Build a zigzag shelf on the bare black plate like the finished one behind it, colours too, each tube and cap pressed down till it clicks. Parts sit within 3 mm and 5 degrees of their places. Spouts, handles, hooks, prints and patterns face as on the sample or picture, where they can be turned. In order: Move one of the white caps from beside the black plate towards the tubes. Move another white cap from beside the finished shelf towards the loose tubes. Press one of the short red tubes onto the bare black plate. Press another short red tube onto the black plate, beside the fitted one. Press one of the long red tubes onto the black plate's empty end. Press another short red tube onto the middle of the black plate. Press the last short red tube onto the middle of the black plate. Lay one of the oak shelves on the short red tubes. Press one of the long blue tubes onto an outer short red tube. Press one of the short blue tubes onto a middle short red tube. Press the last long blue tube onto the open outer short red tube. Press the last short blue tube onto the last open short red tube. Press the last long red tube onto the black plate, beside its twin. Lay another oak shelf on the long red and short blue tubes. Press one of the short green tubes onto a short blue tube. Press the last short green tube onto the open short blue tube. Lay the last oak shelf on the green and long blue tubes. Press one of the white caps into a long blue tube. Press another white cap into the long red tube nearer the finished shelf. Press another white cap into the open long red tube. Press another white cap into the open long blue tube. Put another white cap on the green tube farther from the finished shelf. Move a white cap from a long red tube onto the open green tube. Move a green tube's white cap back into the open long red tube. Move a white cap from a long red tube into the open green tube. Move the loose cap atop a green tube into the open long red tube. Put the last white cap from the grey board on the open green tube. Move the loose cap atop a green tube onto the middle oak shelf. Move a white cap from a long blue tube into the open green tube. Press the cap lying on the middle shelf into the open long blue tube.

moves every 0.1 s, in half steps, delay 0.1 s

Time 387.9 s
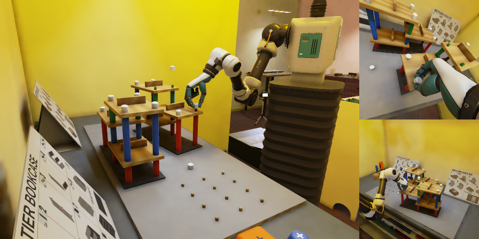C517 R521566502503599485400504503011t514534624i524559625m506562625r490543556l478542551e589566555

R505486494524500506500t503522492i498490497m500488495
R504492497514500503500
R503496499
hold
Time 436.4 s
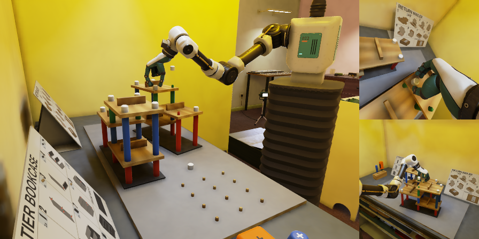C517 R476545517500600500407500536030t515524624i524570626m506569625r490540565l479539558e559536546

R506454505500480500500
R507460508498470499500
R506468510498466499500
R507472508500464500500
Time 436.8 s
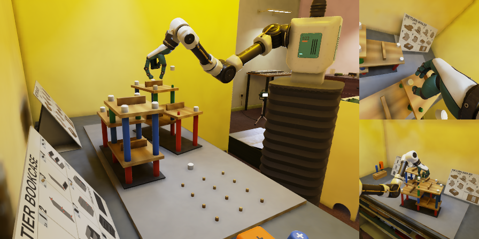C517 R477537519501600500402501520030t515524624i524570626m506569625r490540566l478539560e557534549

R509474509500462500500
R509476509500462500500
R509478509500462500500
R510480507500462500500
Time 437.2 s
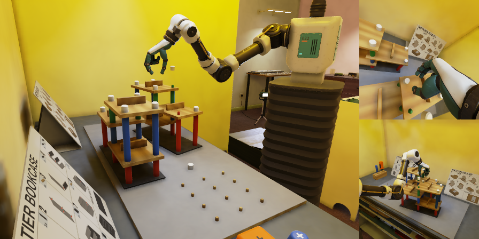C517 R478533520501600500400501492030t515524624i524570626m506569625r490540566l478539560e554534557

R511480508500462500500
R511478508500462500500
R511480510500464500500
R511480508498464499500
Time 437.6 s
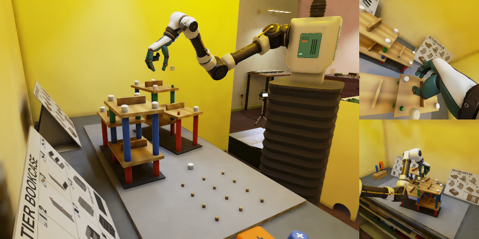C517 R479529522501600501406501465030t515524624i524570626m506569625r490540566l478539560e551532566

R513480509499462497500
R513480509501462498500
R513482509500462500500
R515482510500464500500
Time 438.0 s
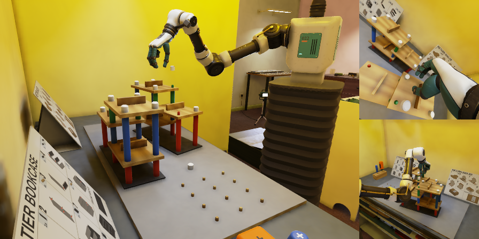C517 R481526524501600502420502440030t515524624i524570626m506569625r490540566l478539560e548528575

R516482513500464500500
R517482511500462500500
R517484511500462500500
R519484512498462499500
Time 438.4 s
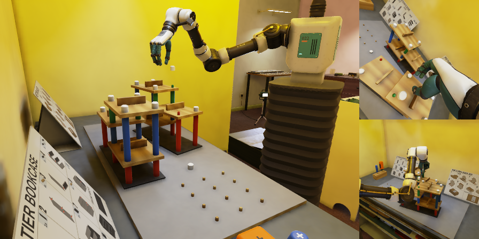C517 R484523527501600503440502420030t515524624i524570626m506569625r490540566l478539560e547524584

R518486514498462499500
R519488515500462500500
R522490514500464500500
R525492513498464499500
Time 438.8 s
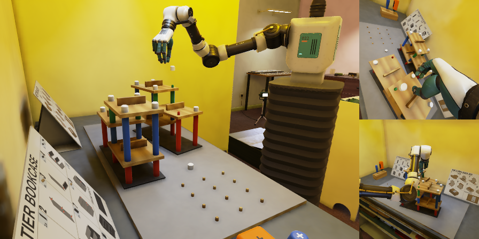C517 R488521530500600502464502407030t515524624i524570626m506569625r490540566l478539560e546518591

R526496511498462499500
R526498511498462499500
R524500510498468499500
R522500509497472501500
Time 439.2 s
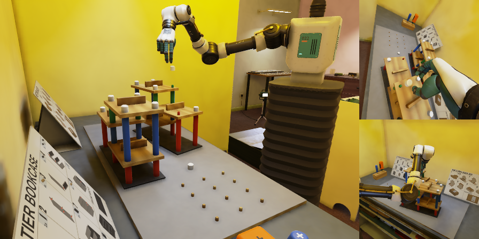C517 R492521532500600501491501400030t515524624i524570626m506569625r490540566l478539560e546515596

R517500507498480499500
R512498504500488500500
R507498499500494500500
hold
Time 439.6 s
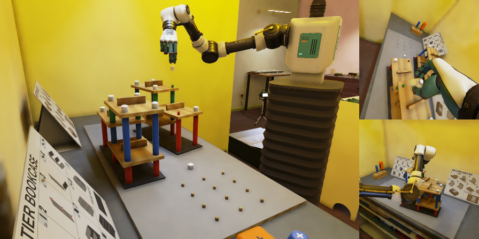C517 R495521533500600500504500400030t515524624i524570626m506569625r490540566l478539560e546513598

hold
hold
R503504499
R503514499
R503524499
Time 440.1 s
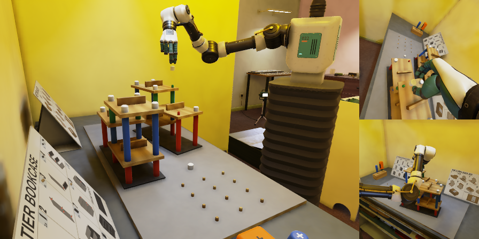C517 R495522533500600500504500400030t515524624i524570626m506569625r490540566l478539560e546513599

R503530499
R501526498
R503518499
R503508499
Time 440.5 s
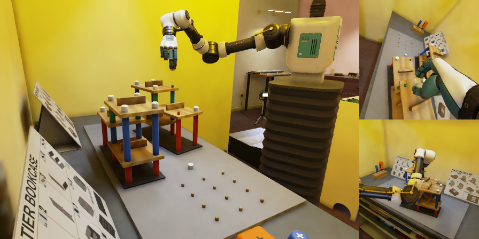C517 R495528533500600500504500400030t515524624i524570626m506569625r490540566l478539560e547514602

hold
hold
hold
R503498499t500504500i500494500m500495500
R503500499498500499500
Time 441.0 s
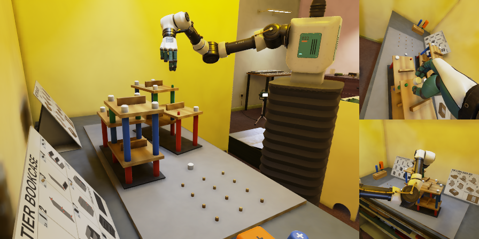C517 R495530533500600500504500400030t515524624i524569626m506569625r490540566l478539560e547514602

Rt500504500i500494500m500495500
R504496502t500504500i500494500m500495500
Ri500494500m500495500
Rt500504500i500494500m500495500
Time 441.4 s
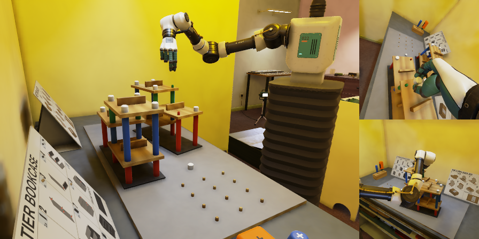C517 R495530533501600500504500400017t515529624i524561626m506562625r490540566l478539560e548514603

Rt500499500i500498499m500499500
R503496499t501511497i499494498m500495498r500500499l501500499
Rt502523491i497489495m500490494r500500497l501500497
Rt504531487i497484494m499486493
R503492499m499486493r500500497l501500497
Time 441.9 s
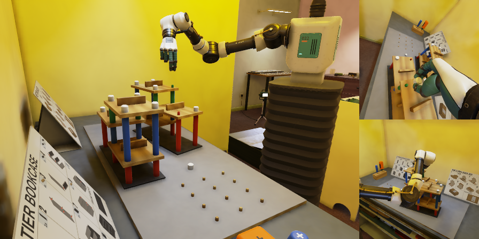C517 R495530533501600500504500400012t515532624i524558625m506560625r491540564l479539558e547514603

R503488499501500498500t503529488i497484493m499486493r500500497
R500488500501500485500l500500498
R500486500500500478500i495483493r500500497l500500498
R504484500500500496500
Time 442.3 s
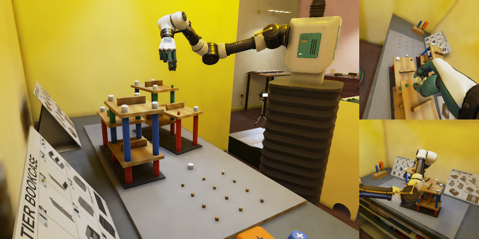C517 R494530533508600500504500400010t516533624i525558625m506558624r491540561l479539555e547515599

R509482500499500520500r499500497l500501498
R512478502499500520500
R510478503500500509500
R506478501r500501499l500501498
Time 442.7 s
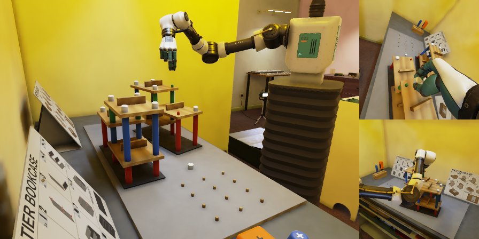C517 R494528533501600499504499400010t516534624i524559626m505559625r490540558l479540553e547514602

Rt503525489i497484493m500488494
R501502498t502521492i497487495m500491496r500501499
Rt501517494i498489496m500492497r500501499l500501499
Rt501515494i498490496m500493497r500502499l500501500
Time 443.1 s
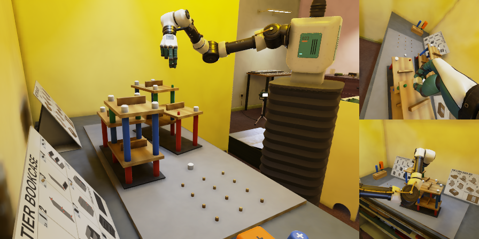C517 R495527533500600500504500400010t516533624i524559626m505559625r490541557l478541551e547513602

Rt501514495i498491496m500494497
Rt502513496i498492497
Rt502517495i498490497m500493497
Rt503522492i497488496m500491496
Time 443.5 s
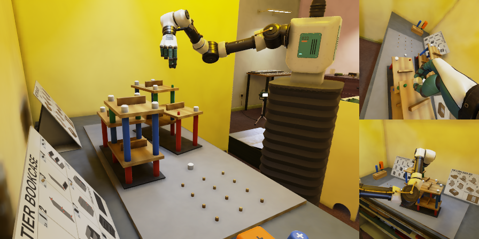C517 R495527533500600500504500400011t515532624i524559625m505559625r490542556l478542551e547514601

Rt503523491i497487495
R503498499t503521492
R503498499t503520493
R503498499
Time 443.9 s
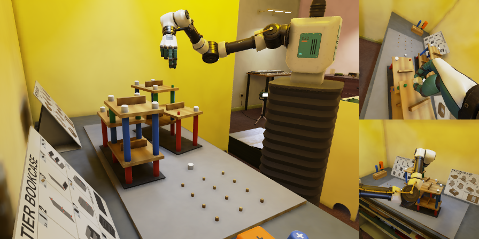C517 R495527533500600500504500400010t515533624i524559626m505559625r490542556l478542551e547514601

Rt503519493i497489496
Rt503518493m500492496
Rt503518494i498489496
hold
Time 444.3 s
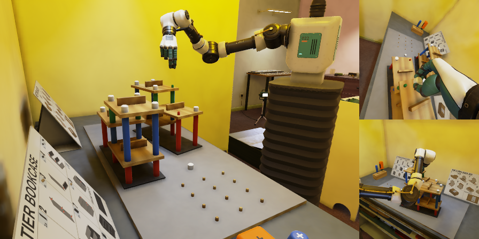C517 R495527533500600500504500400011t516533624i524559626m505559625r490542556l478542551e547514601

R503496499t502519493
R503494499
hold
hold
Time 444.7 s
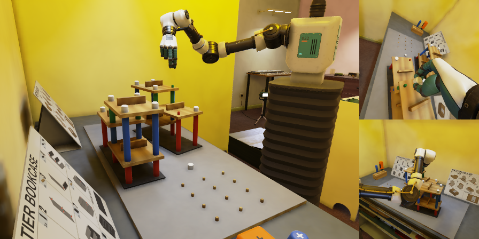C517 R495527533500600500504500400010t515533624i525559626m505559624r490542556l478542551e547514601

hold
R503486499
R503474499
R505464496
R506462489
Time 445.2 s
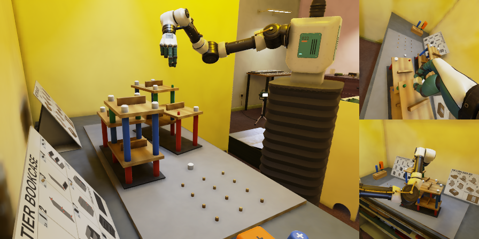C517 R495525533500600500504500400010t515533623i525559626m505559624r490542556l478542551e546514600

R506482471500498500500
R507508456
R509538439
R510558429500498500500
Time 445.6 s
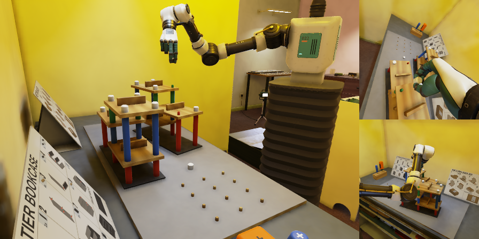C517 R495522528500600500505500400010t515533623i525559626m505559624r490542556l478542551e545517590

R511572422
R513576423500498500500
R515578424
R517576425
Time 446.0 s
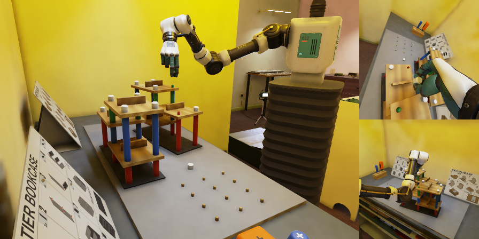C517 R497537512501600500506500400010t515533623i525559626m505559624r490542556l478542551e548528576

R518576426t504519493i497488495m501492497
R517574428498498499500
R516568434496498498500
R516558443496500498500
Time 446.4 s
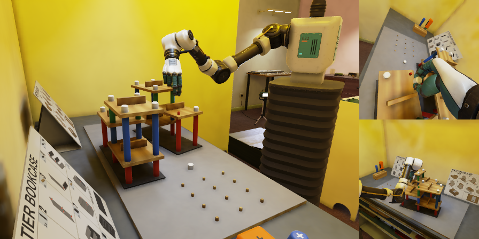C517 R500554496502600500507499400011t516533624i525559626m506559625r490542556l478542551e555537562

R514540460
R509522478
R505506491
R504500497498500499500
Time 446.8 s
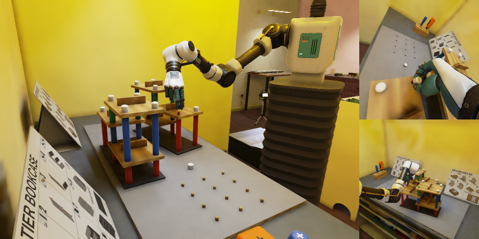C517 R502564487503600498507498400011t516533624i525559625m506559625r490542556l478542551e559540554

hold
hold
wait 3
R504494502
hold
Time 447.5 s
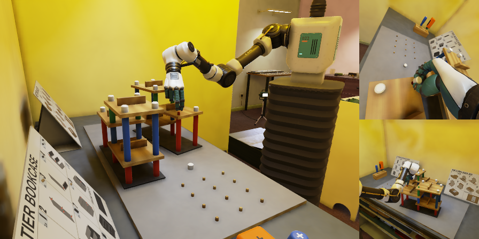C517 R503564486504600497507497400011t516533624i525559625m506559625r490542556l478542551e559540554

hold
hold
R504498500501500503500t503522491i497487495m499490495
R504502500499500506500t503523491i496486495
R504508500
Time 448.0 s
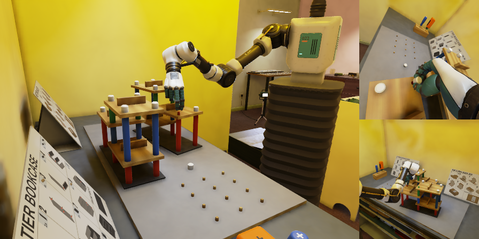C517 R502564486503600498507497400011t516533623i525559626m506559625r490542556l478542551e559541554

R504512502
R504514502
R504514500
hold
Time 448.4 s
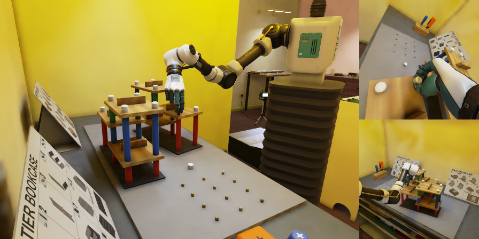C517 R503567486501600497507497400011t516533623i523560626m505559624r490542556l478542551e560542555

R504500502
hold
hold
R504498502t502517494i498489496m500493497
Rt501506498i499496499m500498499
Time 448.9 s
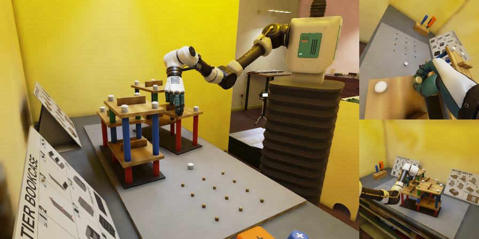C517 R503569486501600497507497400010t516533623i523560626m505559624r490542556l478542551e560543555

R504498500t500499500i500501500m500501500
R504494500t500497500i500503500m500503500
R504480497504500502500t500495500i500505500m500504500
R504464497505500503500t499503500i500495499m501499500r500498510l501497509
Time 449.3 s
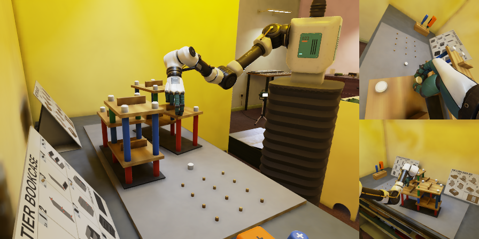C517 R503569486501600497507497400016t516531624i524562626m505562625r490542556l478542551e560543555

R503468499t500513497i499489497m501494498r500498507l501497507
R503482504502500501500t501520494i498486495m500490496r500500502l501499502
Rt499500501i500496500m500498501r500500503l500500502
Rt499494503m500500502
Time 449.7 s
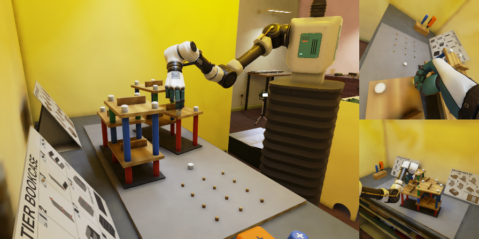C517 R503564486500600500507500400000t516543620i522553623m506555622r490541562l479540556e560541554

Rt499494504i501500502m501500503
R504498502t500501502i500497501m500497501
R504502502t500504500m500496500
R504508502t500507500m500495500
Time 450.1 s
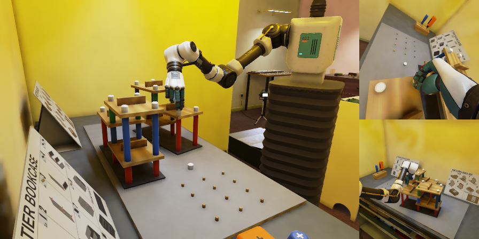C517 R502564486500600500507500400001t515537625i524553626m506555625r490540566l479539559e560541554

R504516502t501509497i499494498m500497499r500500499
R504526502r500500498l500500499
R503534504l500500498
R503540504r500500498
